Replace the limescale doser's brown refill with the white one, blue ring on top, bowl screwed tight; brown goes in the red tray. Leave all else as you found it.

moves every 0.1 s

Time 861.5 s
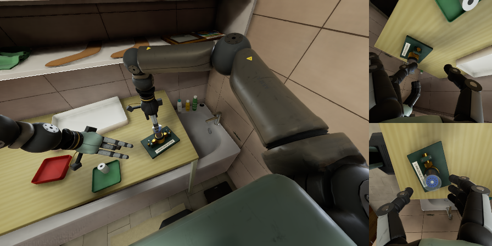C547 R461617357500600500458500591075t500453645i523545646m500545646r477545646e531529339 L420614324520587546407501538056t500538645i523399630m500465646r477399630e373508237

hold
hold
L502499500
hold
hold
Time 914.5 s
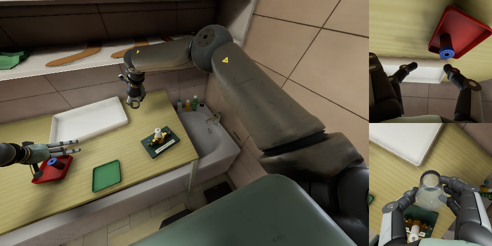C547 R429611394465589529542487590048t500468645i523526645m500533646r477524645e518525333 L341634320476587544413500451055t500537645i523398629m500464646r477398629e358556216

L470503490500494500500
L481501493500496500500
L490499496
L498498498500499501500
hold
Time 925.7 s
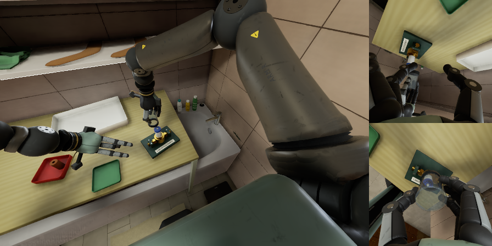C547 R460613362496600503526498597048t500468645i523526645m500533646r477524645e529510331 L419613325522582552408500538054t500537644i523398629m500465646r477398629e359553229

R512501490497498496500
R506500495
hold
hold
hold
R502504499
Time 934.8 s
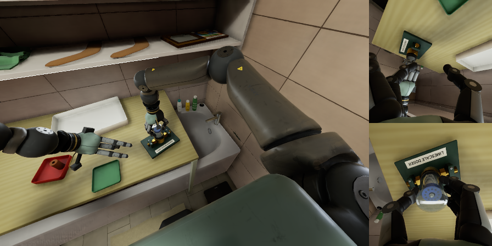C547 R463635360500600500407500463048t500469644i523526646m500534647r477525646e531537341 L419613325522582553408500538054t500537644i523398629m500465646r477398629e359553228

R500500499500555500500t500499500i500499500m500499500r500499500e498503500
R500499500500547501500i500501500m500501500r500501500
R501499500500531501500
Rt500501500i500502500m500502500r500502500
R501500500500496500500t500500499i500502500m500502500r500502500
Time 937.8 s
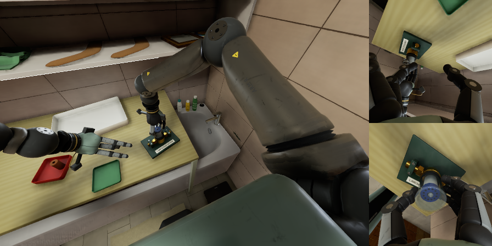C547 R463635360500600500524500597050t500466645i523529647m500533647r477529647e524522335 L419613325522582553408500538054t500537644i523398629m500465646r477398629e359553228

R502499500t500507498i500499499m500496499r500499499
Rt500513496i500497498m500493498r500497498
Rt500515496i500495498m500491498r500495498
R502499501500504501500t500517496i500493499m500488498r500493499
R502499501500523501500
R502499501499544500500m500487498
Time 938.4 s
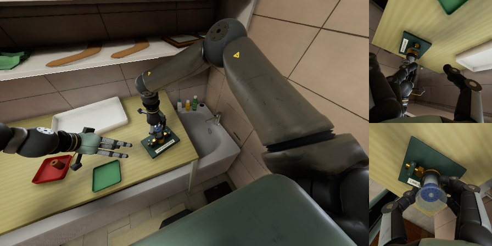C547 R463635360499600500537500593048t500468644i523526645m500534646r477525645e526523336 L419613325522582553408500538054t500537644i523398629m500465646r477398629e359553228

R502499501499554500500
R502499501499556500500
R502499501499557500500
R502499501499557500500
R502499500500556500500
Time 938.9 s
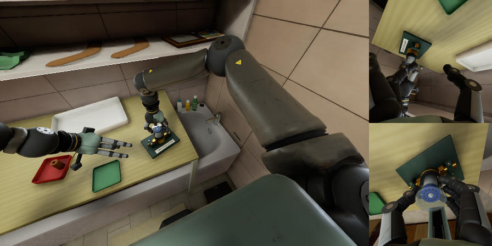C547 R463635360500600500599500516048t500468645i523525646m500533647r477525646e529531339 L419613325522582553408500538054t500537644i523398629m500465646r477398629e359553228

R503499500500557500500
R503499500499556501500e502512503
R503499500499556501500
R503499500500556500500e502509502
R502499500500555500500e500506501
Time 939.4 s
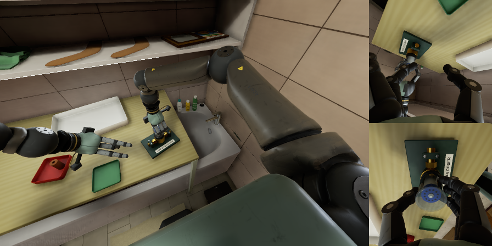C547 R463635360500600500563500422048t500468645i523525646m500533647r477525646e531537341 L419613325522582553408500538054t500537644i523398629m500465646r477398629e359553228

R502499499499555500500e499501500
R502499499499556501500e500500500
R502499499500556500500e497500499
R502499499499556500500e497500499
R502499499499555500500e499502500
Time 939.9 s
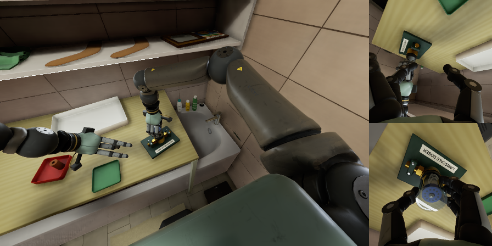C547 R463635360500600500464500407048t500468645i523525646m500534647r477525646e531537341 L419613325522582553408500538054t500537644i523398629m500465646r477398629e359553228

R501499499500555500500e499502500
R501499499500555500500e499502500
R501499499499556501500e497498499
R501499499499556501500e499501500
R500499499500556500500e499503500
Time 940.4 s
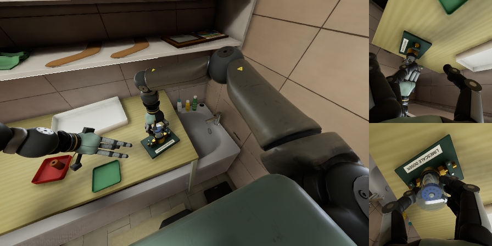C547 R463636360500600500401500484048t500468645i523526646m500534647r477525646e531538341 L419613325522582553408500538054t500537644i523398629m500465646r477398629e359553228

R500499500499556500500e499503500
R500499500499556500500t500512497m500490498e497500499
R500499500500556500500t500504500i500499500m500497500r500499500e498499499
R500499501500552500500t500499500i500501500m500501500r500501500e499502500
R501499501500532501500
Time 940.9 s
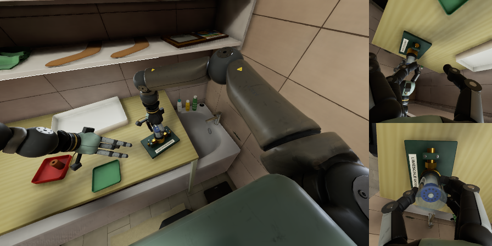C547 R463635360500600500435500576050t500466645i523526646m500534647r477525646e531538341 L419613325522582553408500538054t500537644i523398629m500465646r477398629e359553228

R501499501500512501500i500502500m500501500r500502500
Rt500501500i500502500m500502500r500502500
R501499499500500500500t500499500i500504500m500504500r500504500
Rt500495500i500509501m500507500r500509501
R501500499500489500500t500492500i500511501m500507500r500511501
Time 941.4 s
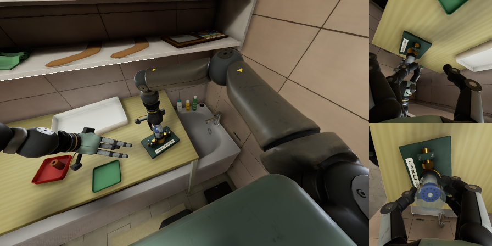C547 R463636360500600500443500582057t500463645i523530646m500538647r477530646e531539341 L419613325522582553408500538054t500537644i523398629m500465646r477398629e359553228

R501500499501467500500m500504499e495490497
R501499499501451500500t500497500i500505500m500500499r500505500
R502498499501446500500m500498500r500503500
R502499499501445500500t500501500e494486495
R502499499501444500500
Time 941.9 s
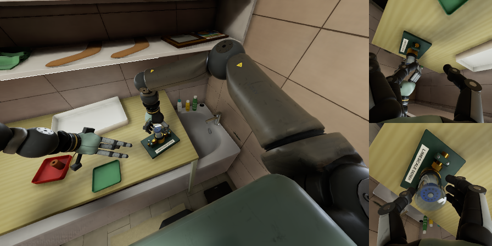C547 R463636360500600500401499513065t500458645i523539647m500540647r477539647e529532340 L419613325522582553408500538054t500537644i523398629m500465646r477398629e359553228

R501499499500444500500
R501499499500444500500
R501499500501445500500
R502499499501445500500e496497498
R502498499501444500500e498501500
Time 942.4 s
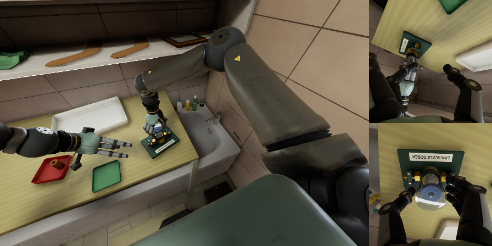C547 R463635360500600500439500421064t500458645i523539647m500540647r477539647e527526337 L419613325522582553408500538054t500537644i523398629m500465646r477398629e359553228

R502499499501444500500e499502500
R501499500501445500500e498503500
R501499499501445500500e498502500
R501499499500445500500e498501500
R502499499501444500500e498501500
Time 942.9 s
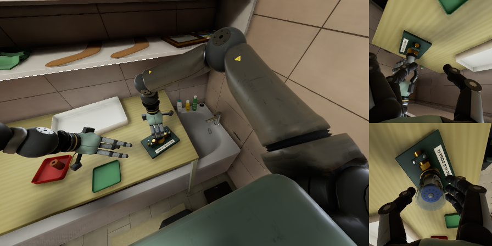C547 R463635360500600500539500408064t500458645i523539647m500540647r477539647e527526337 L419613325522582553408500538054t500537644i523398629m500465646r477398629e359553228

R502499499501445500500e499502500
R501499500501444500500e498501499
R501499500501444500500e498502500
R501499499501445500500e499501500
R502499499500445500500e498500499
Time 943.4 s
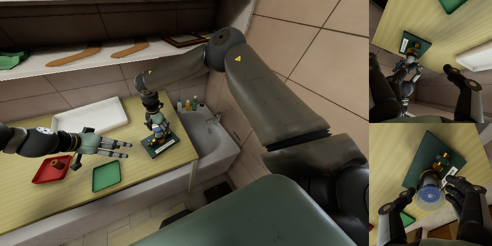C547 R463635360500600500597500477064t500458645i523539647m500540647r477539647e527526337 L419613325522582553408500538054t500537644i523398629m500465646r477398629e359553228

R502499499500445500500e499502500
R501499499501444500500e498500499
R501499499501444500500e497499499
R501499499501444500500t500503500i500497500m500497500r500497500
R502499499501444500500t500507500i500493500m500493500r500493500
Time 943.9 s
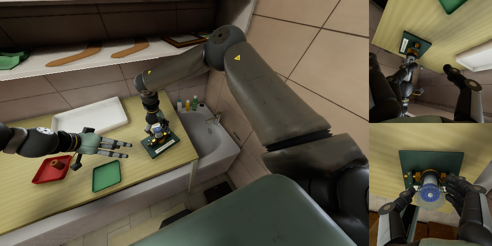C547 R463635360500600500561500579063t500459645i523539647m500539647r477539647e526525336 L419613325522582553408500538054t500537644i523398629m500465646r477398629e359553228

R502499499501455500500t500510500i500490500m500490500r500490500
R501499500500477500500t500512500i500489500m500489500r500489500
R501499500t500503500i500498500m500499500r500498500
Rt500507498i500499499m500496499r500499499
R501499500500500501500t500513496i500497498m500493498r500497498
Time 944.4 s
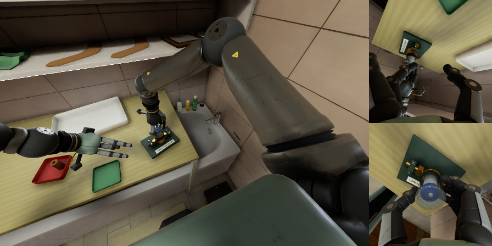C547 R463635360500600500524500597051t500465646i523529647m500534647r477529647e524522335 L419614325522582553408500538054t500537644i523398629m500465646r477398629e359553228

Rt500516495i500495498m500491498r500494498
Rt500517496i500493499m500488498r500493499
R502499501500510500500t500523494i500491499m500484497r500491499
R502499501500530500500t500527491i500490498m500481496r500490498
R502499501500545500500t500528490i500490497m500479495r500489497
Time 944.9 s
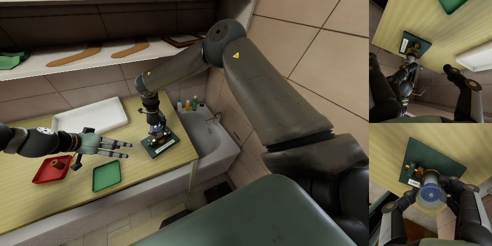C547 R463635360500600500542500591048t500468645i523525645m500534647r477525646e525523336 L419613325522582553408500538054t500537644i523398629m500465646r477398629e359553228

R502499501499551500500t500528490
R502499501499552500500
R502499501499552500500
R502499501500553501500
R503499501500552501500
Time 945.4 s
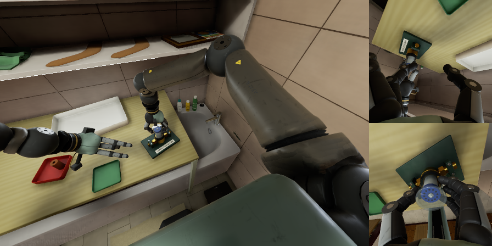C547 R463635360500600500596500527048t500468645i523524645m500533647r477524645e529531339 L419614325522582553408500538054t500537644i523398629m500465646r477398629e359553228

R503499500499552500500
R503499500499552500500
R503499500499552501500
R503499500499551501500e501510502
R503499500499551500500e499503500
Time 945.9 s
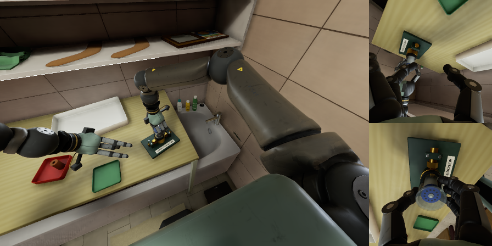C547 R463636360499600500571500429048t500468645i523524645m500533646r477524645e531538341 L419613325522582553408500538054t500537644i523398629m500465646r477398629e359553228

R502499499500551500500e497499499
R502499499500552500500e497499499
R502499499499551500500e499502500
R502499499499550501500e499502500
R502499499500551501500e499502500
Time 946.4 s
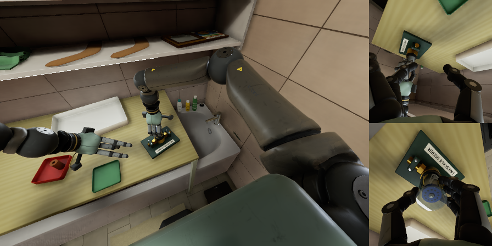C547 R463635360500600500484500401047t500468644i523524645m500533647r477524645e531537341 L419613325522582553408500538054t500537644i523398629m500465646r477398629e359553228

R502499499500552500500e499502500
R501499499499551500500e498503500
R501499499499551500500e499502500
R501499499500551501500e499501500
R501499499500547501500e497498499
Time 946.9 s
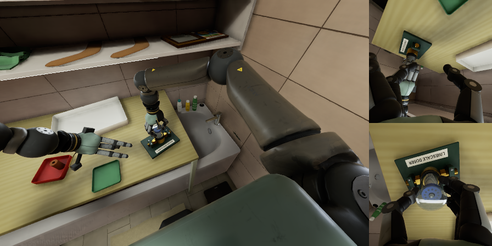C547 R463636360500600500409500458047t500468644i523524645m500533647r477524645e531538341 L419613325522582553408500538054t500537644i523398629m500465646r477398629e359553228

R501499500499540500500
R500499500499531500500
R500499500500522501500e497498499
R500499500500516501500
R500499500500514500500
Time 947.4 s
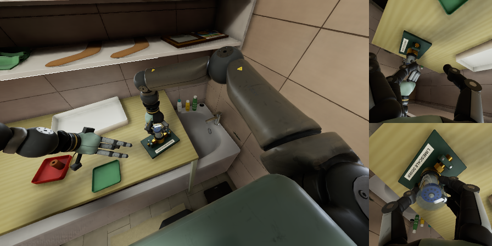C547 R463636360500600500400500509047t500469644i523524645m500533647r477524645e530537341 L419613325522582553408500538054t500537644i523398629m500465646r477398629e359553228

R500499500500514500500
R500499500500515501500
R500498500500513501500
R500498501500509500500
R501499499500499500500
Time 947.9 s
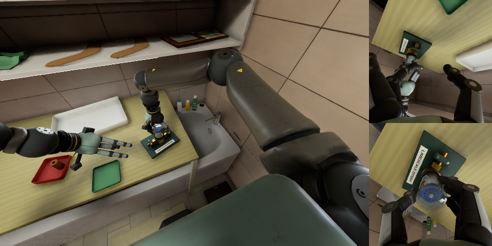C547 R463636359500600499404500529047t500469644i523524645m500533647r477524645e531539341 L419613325522582553408500538054t500537644i523398629m500465646r477398629e359553228

hold
hold
hold
hold
Rt500519495i500493499m500485497r500493498
R501498499t500506499i500498500m500495500r500498500e496494498
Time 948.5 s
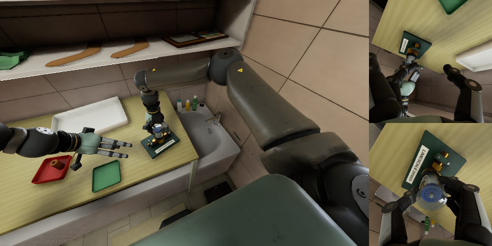C547 R464636359500600499403500525047t500469644i523524645m500534647r477524645e531539341 L419613325522582553408500538054t500537644i523398629m500465646r477398629e359553228

Rt500499500i500501500m500501500r500501500e497493498
R501497499
Ri500501500m500501500r500501500
R501496500t500500499i500501500r500501500
R501489499t500497500i500504500m500503500r500503500
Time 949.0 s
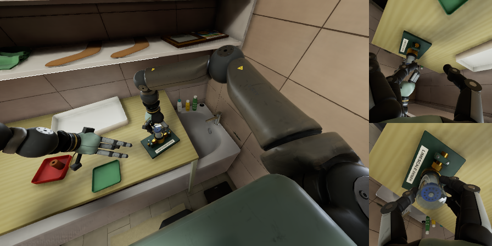C547 R463635359500600499404500527052t500466644i523526646m500536647r477526646e531537341 L419613325522582553408500538054t500537644i523398629m500465646r477398629e359553228

R502480499t500493500i500512500m500506500r500511500e501488498
R503467499t500488500i500515500m500509499r500514500e502475495
R507459498t500487501i500515501m500511500r500516501e504465492
R522465495t500492501i500510501m500508500
R539475492t500496500m500503500
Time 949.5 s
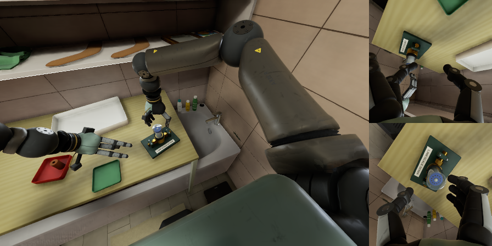C547 R467619359500600500404500527075t500454645i523543646m500547647r477543647e537523339 L419613325522582553408500538054t500537644i523398629m500465646r477398629e360553228

R548486492
R547492493m500498500e542488499
R536497493i500501500e529486496
R522497494e517491496
R510498496
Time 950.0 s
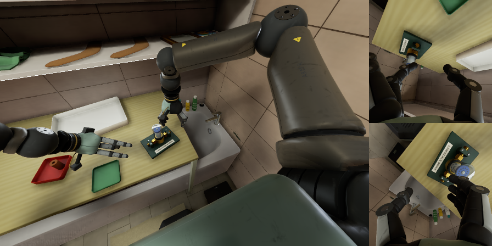C547 R488614355499600500404499527076t500453645i523545647m500546647r477545647e556517339 L419613325522582553408500538054t500537644i523398629m500465646r477398629e359553228

hold
hold
hold
R502500499
hold
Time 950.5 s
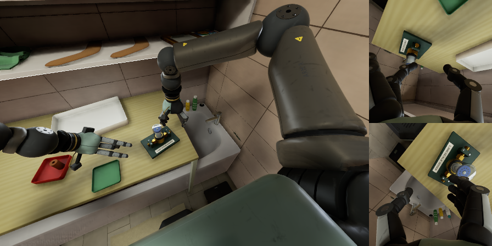C547 R488614355500600499404500527076t500453645i523545647m500546647r477545647e557517338 L419613325522582553408500538054t500537644i523398629m500465646r477398629e359553228

hold
hold
hold
hold
hold
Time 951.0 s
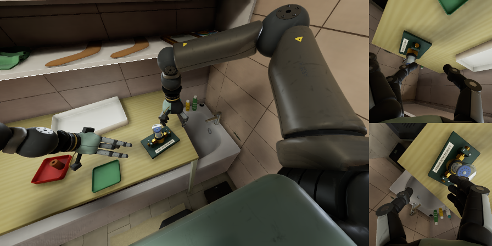C547 R488614355500600499404500527076t500453645i523545647m500546647r477545647e557517338 L419613325522582553408500538054t500537644i523398629m500465646r477398629e359553228

hold
hold
hold
hold
hold
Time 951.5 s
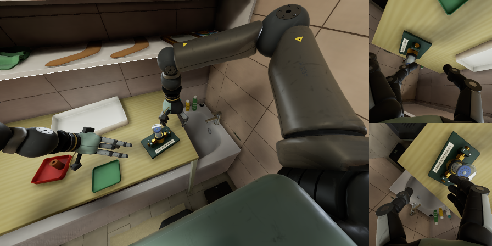C547 R488614355500600499404500527076t500453645i523545647m500546647r477545647e557517338 L419613325522582553408500538054t500537644i523398629m500465646r477398629e359553228

done
